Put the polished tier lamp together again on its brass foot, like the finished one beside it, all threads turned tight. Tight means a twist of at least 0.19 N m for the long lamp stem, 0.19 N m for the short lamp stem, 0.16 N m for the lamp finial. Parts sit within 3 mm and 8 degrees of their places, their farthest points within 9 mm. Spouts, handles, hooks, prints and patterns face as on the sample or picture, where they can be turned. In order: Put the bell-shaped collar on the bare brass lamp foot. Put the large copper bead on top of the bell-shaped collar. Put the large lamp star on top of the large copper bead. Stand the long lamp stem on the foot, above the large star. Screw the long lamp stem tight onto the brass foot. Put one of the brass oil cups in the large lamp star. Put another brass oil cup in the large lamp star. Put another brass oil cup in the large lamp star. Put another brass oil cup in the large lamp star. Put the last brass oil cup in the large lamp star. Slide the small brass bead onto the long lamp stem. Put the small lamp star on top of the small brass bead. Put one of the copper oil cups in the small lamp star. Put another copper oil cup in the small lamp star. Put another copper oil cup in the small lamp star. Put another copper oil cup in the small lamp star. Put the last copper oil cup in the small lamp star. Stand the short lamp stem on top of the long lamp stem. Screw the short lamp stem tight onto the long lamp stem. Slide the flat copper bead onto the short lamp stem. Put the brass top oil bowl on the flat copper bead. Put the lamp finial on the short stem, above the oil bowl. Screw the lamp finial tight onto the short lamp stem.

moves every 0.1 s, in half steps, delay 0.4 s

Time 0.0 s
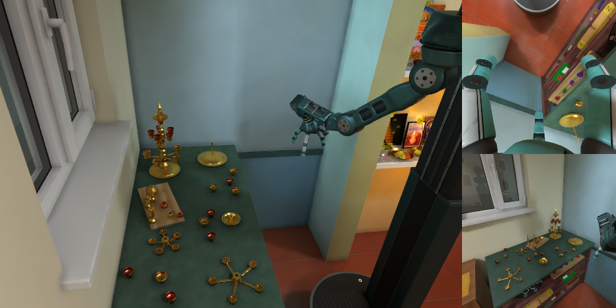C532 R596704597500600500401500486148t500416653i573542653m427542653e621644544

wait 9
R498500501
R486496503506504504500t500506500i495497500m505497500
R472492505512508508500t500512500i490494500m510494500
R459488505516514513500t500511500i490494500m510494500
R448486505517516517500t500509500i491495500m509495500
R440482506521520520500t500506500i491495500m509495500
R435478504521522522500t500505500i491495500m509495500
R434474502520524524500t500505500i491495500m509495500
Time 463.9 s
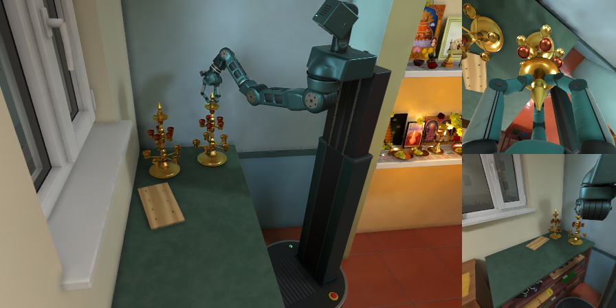C532 R479669653500600500599500510021t500480652i517510652m485509653e534644614

Rt500497500i502501500m498501500
R500500500500498500500t500496500i503502500m496502499
Rt500497500
Rt500499500m496502500
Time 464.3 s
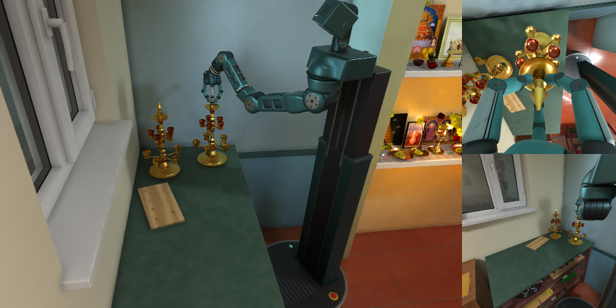C532 R479669653500600500588500453024t500478653i518510652m483510653e532652608

R502500499500494500500
R502500499500460500500
R502500499499420498500
R501500502500396500500i501500500
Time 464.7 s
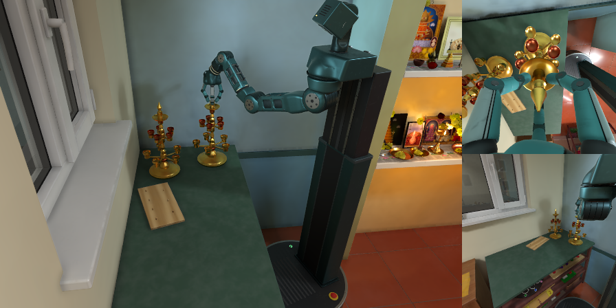C532 R479669653500600500589500454032t500475653i521512652m480511652e532652608

R501500502498392501500t500502500i499499500m503498500
R500498500498398501500t500505500i496498500m505497500
R500498500499406503500t500505500
R499498498499430503500t500505500i496498500m505497499
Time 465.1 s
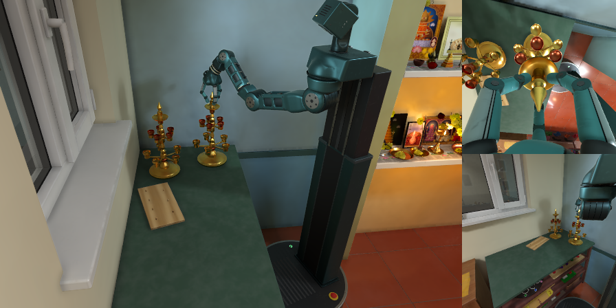C532 R479669653501600501600499490033t500475652i521512652m478512653e533650610

Rt500505500i496498500m504498500
R500500500500514500500t500501499i499499499m502499499
R501500502502556499500t500504498i494497497m506497497
R500502500502580499500t500507496i490495495m510494494
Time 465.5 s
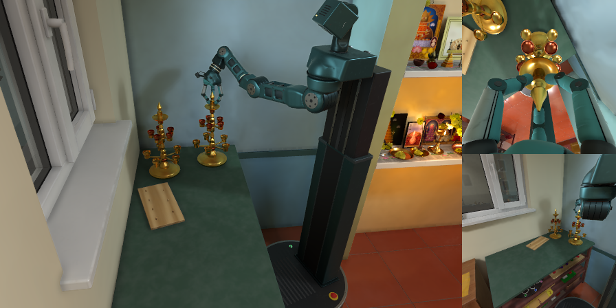C532 R479669653500600500582500557025t500479653i518510652m483510653e534636616

R500500500500594500500i492495496m509495495
R500500500500604500500t500504498i495497498m505497498
R500500500500608500500t500501500i499499500m501499500
R501498502500602500500t500499500i501500500m499500500
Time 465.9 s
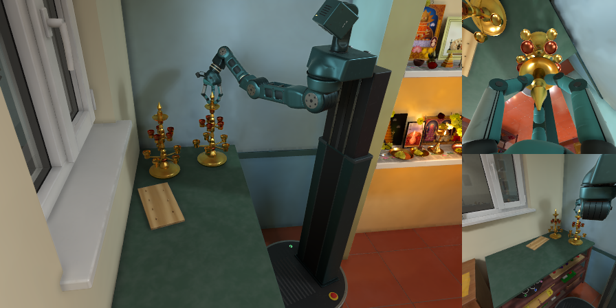C532 R479669653500600500591500542022t500480652i517510652m484509652e534637616

R501500502500562500500t500498500i502501500m499501500
R501500502502514499500t500498500i502501500m498501500
R502500499502456499500t500497500i503502500m498501500
R502500499500414500500t500496500m497502500
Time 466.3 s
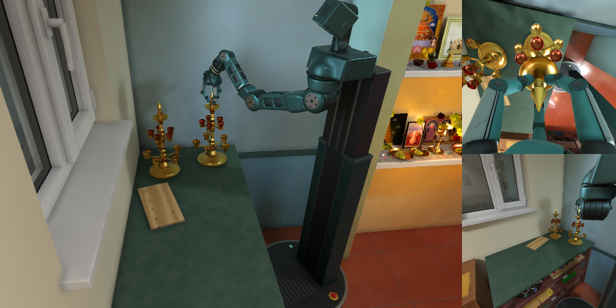C532 R479669653500600500595500470022t500480652i517510652m484509653e533650610

R501500502500396500500t500497500m496502500
R501500502500392500500t500503500i498499500m503498500
R499500498498398501500t500505500i496498500
R499498498498406501500t500505500
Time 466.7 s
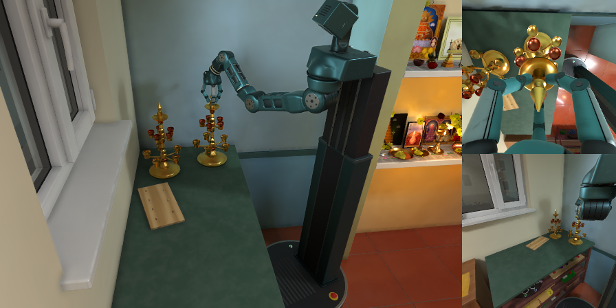C532 R479669653500600501596500473028t500477652i519511652m482511653e532651609

R499498498499434503500t500505500i496498500m504498500
R500498500501472502500t500501499i499500499m502499499
R500500500500518500500t500504498i494497497m506497497
R500500500500558500500t500507497i490494495m510495495
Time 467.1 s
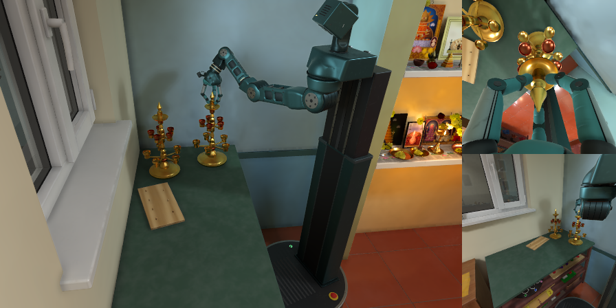C532 R479670653500600500589500546024t500479653i518510652m483510653e534640615

R500500500500582500500t500506497i492496496m508496496
R500500500500596500500i493496497
R500500500500606500500t500504498i496497498m505497497
R500500500502608499500t500501500i499499500m501499500
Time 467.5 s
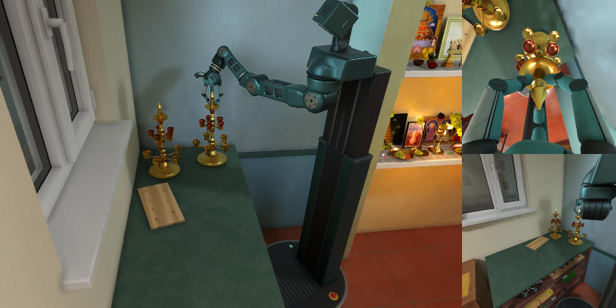C532 R479669653500600500584500554022t500480652i517510652m485509652e534634616

R500500500500598500500t500499500i501500500m499500500
R500500500500558500500t500499500i501501500m499501500
R500500500500508500500t500498500i502501500m498501500
R500500500501452497500t500498500i502501500m498501500
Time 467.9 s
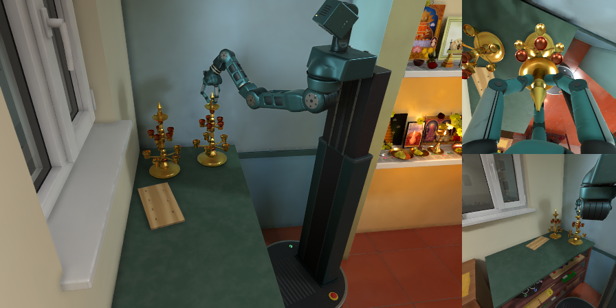C532 R479669653500600500599500487021t500480652i516509652m485509652e534648612

R501500502499412498500t500496500i503502500m497502500
R501500502500394500500t500497500m496502500
R502500499499392503500t500504500i497499500m504498500
R500498500499398503500t500505500
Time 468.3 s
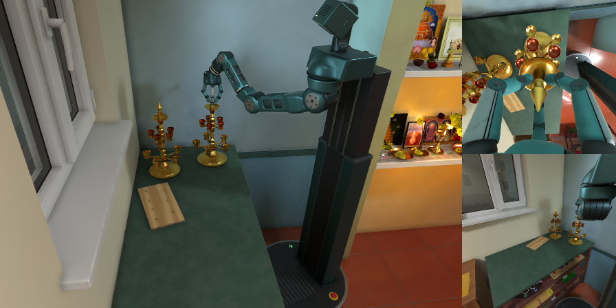C532 R479669653500600500591500459025t500478652i518510652m483510653e532652608

R500498500500408500500m505497500
R499498498500438500500t500501500i496498500m503498500
R499500498498476501500t500503499i498499499m503498498
R500500500500522500500t500506498i493496497m508496496
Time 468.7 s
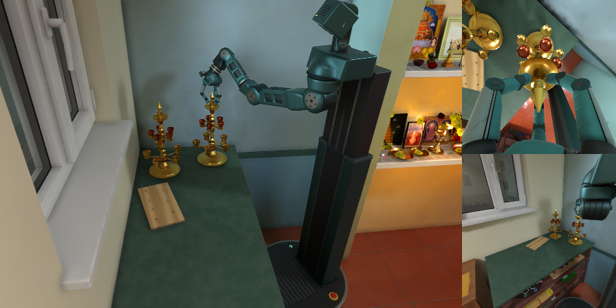C532 R479670653500600500595500532027t500478652i519511652m482511653e534644614

R500500500500562500500t500507497i492495496m508495495
R500500500500584500500
R500500500500598500500
R500500500502604499500t500504499i496497498m505497498
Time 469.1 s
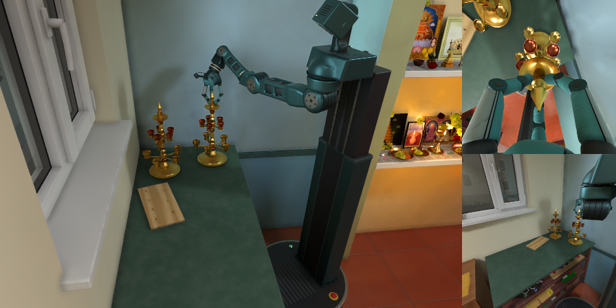C532 R479669653500600500579500562022t500480653i517510653m484509653e534631616

R499500498502608499500t500501500i499499500m501499500
R500500500500594500500t500499500i501500500m499500500
R500500500500554500500t500499500i502501500m499501500
R500500500500514500500t500498500i502501500m498501500
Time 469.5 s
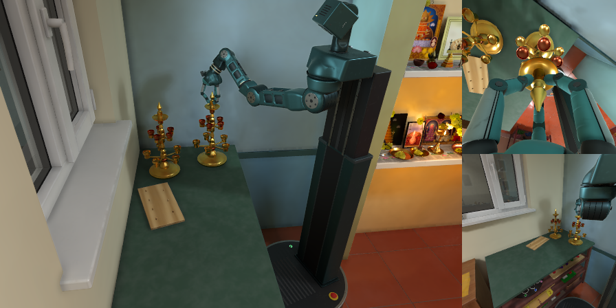C532 R479669653500600500600500504021t500481652i516509652m485509652e534645613

Rt500497500i503502500m498501500
Rt500496500i503502500m497502500
Rt500498500
Rt500499500m497502500
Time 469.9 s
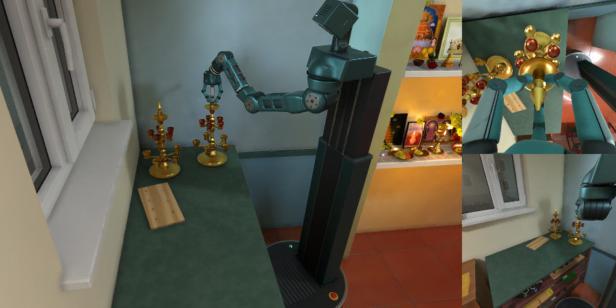C532 R479669653500600500588500453024t500479653i518510652m483510653e532652608

R499500498500488500500
R500500500500448500500
R503500501500410500500
R503498501500394500500
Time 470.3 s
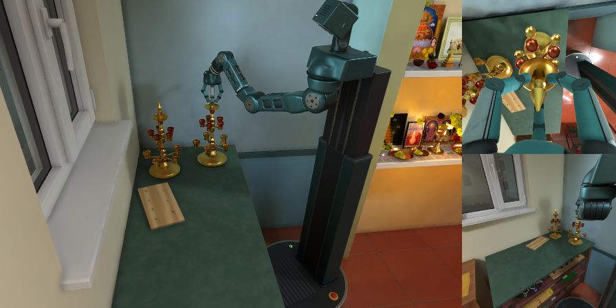C532 R479669653500600500589500454031t500475653i521512652m480511653e532652608

R501500502500394500500t500505500i497498500m504498500
R500500500498400501500t500506500i496498500m505497500
R499498498499408503500t500506500i496498500
R499498498499442503500t500501500i496498500m505497500
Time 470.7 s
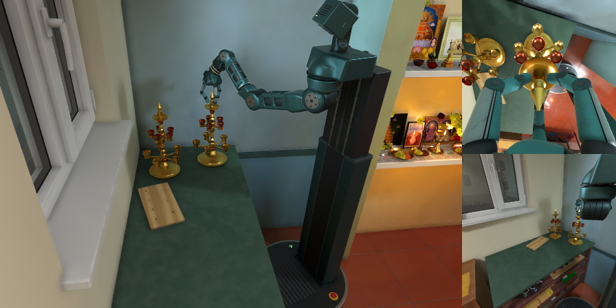C532 R479670653500600500600500496032t500475653i521512652m479512653e533649611

R502500499500482500500t500502499i499500500m502499499
R503500501500528500500t500505498i495497498m505497497
R500500500500564500500t500509496i491495495m508495495
R500500500500586500500t500511495i489493494m510494494
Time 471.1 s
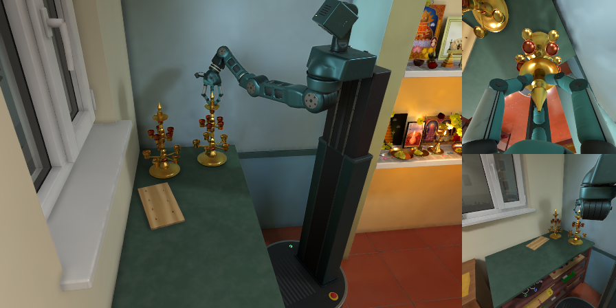C532 R479669653500600500579500561024t500480653i518510653m483510653e534635616

R502500499502598499500m510494495
R502500499502606499500t500506498i494496497m506497497
R502498499500610500500t500501500i499500500m501500500
R502498499500592500500t500499500i501501500m499501500
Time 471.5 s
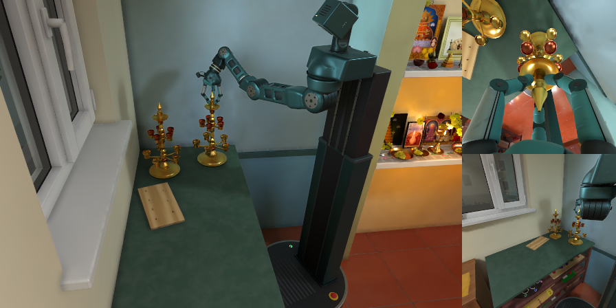C532 R479669653500600500592500538021t500481653i517510652m485509652e534638615

R502500499500548500500t500498500i502501500m498501500
R502500499500496500500t500498500i502501500m498501500
R503500501500442500500t500497500i502501500m498501500
R503500501500406500500t500496499i503502500m496502500
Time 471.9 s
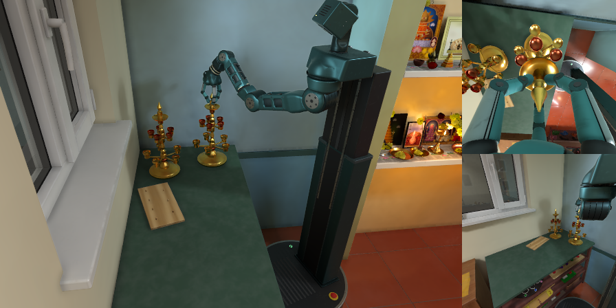C532 R479669653500600500594500465022t500480653i517510652m484509652e533650610

R501500502500392500500m496502500
R500500500500394500500t500506499i496498500m504498500
R499498498500400500500t500504500i496498500m504498500
R497498499499412503500t500504500
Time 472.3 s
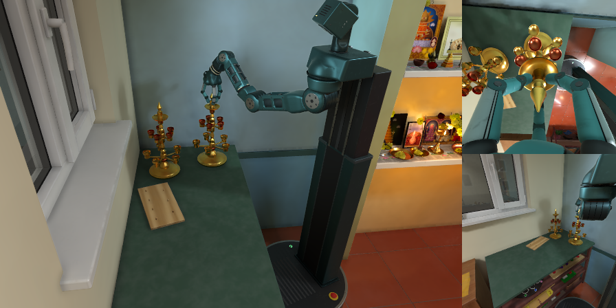C532 R479669653500600500598500478027t500477653i519511652m482510652e533651609

R500498500499446503500t500498500i496498500m503498500
R502498499500486500500t500502499i497498498m503498498
R500500500500530500500t500506498i492496496m508496496
R498502501500566500500t500509496i489494494m510494494
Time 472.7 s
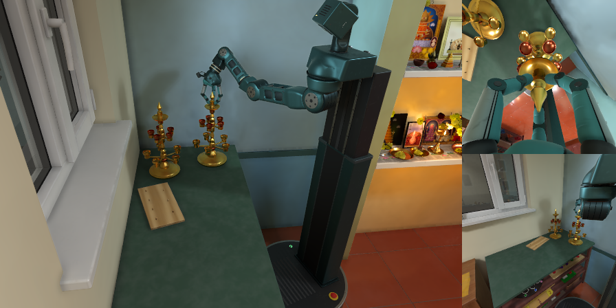C532 R479670653500600500586499550024t500479652i518510652m483510652e534639615

R500500500500588500500t500506498i492495496m509495496
R500500500502600499500t500507497i491495496m510494495
R500500500500606500500t500504499i495497498m505497498
R500500500500608500500t500501500i499500500m501500500
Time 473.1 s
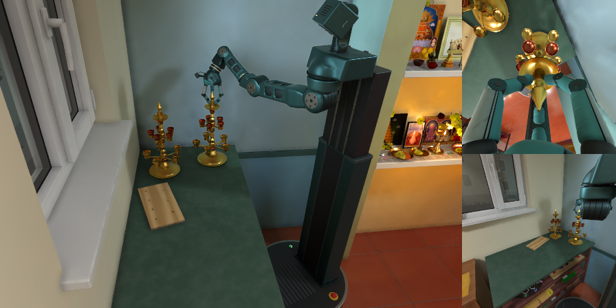C532 R479669653500600500586500551021t500480652i516509652m484509652e534635616

R500500500500588500500t500499500i501500500m499501500
Rt500498500i502501500m499501500
R500500500500490500500t500498499m498501499
R501500502499438498500t500497500i502501500m498501500
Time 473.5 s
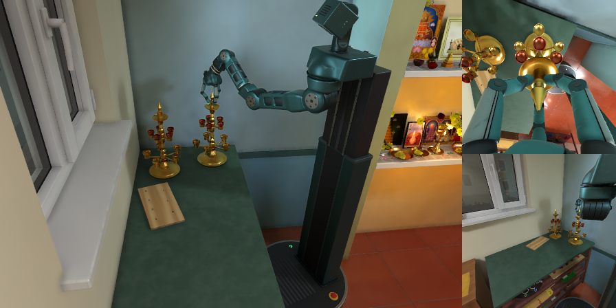C532 R479669653500600500598500481021t500480652i516509652m484509652e534649611

R503500501499404498500t500499500m498501500
R500500500500392500500t500499500i502501500m497502500
R500500500501394502500t500503501i496498501m503498501
R500498500499402503500m503498501
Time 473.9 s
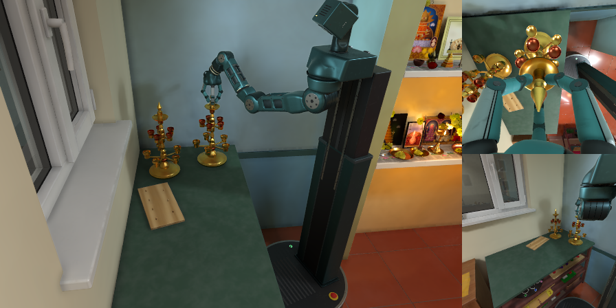C532 R479670653500600500593500463025t500478652i518510652m482510652e532652608

R500498500499414503500t500504500i496498500
R499498498499448503500t500505500m504498500
R499500498500490500500t500503499i495497497m504498498
R500500500500536500500t500504498i492495496m506497497
